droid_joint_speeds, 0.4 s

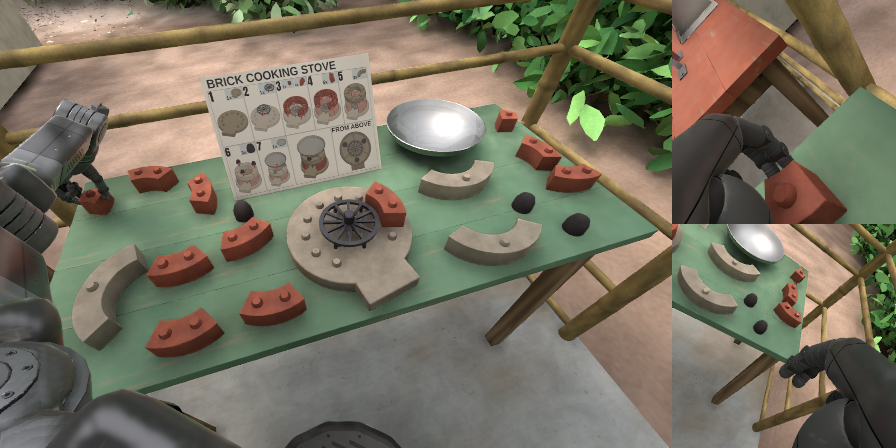R joints 30 93 21 94 111 -101 -15, 328 -479 1195, 0 0 -100, 88 48 0, 85, tips 15 -3 125, 23 97 126, 6 97 126, -10 40 66, -21 39 60. L joints 60 68 -53 38 40 -83 90, 356 799 844, 0 0 -100, 48 -88 0, 43, tips 15 -18 124, 23 -76 125, 6 -76 125, -9 -41 61, -21 -40 55. Torso joints 263. Base. Head 23 46. Camera 97 32 1349, 59 27 -76, 39 -92 -2

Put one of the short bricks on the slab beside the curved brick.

[0.00, 0.00, 0.00, 0.00, 0.00, 0.00, 0.00, 0.11, 0.000, 0.000, 0.000, 0.000, 0.000, 0.000, 0.000, 0.000, 0.000, 0.000, 0.000, 0.000, 0.000, 0.000, 0.000, 0.19, 0.17, 0.06, 0.38, -0.07, -0.39, -0.05, 0.70, 0.000, 0.000, 0.000, 0.000, 0.000, 0.000, 0.000, 0.000, 0.000, -0.001, -0.001, -0.007, -0.001, -0.002, -0.005, 0.000, 0.000, 0.000, 0.000, 0.00, 0.00]
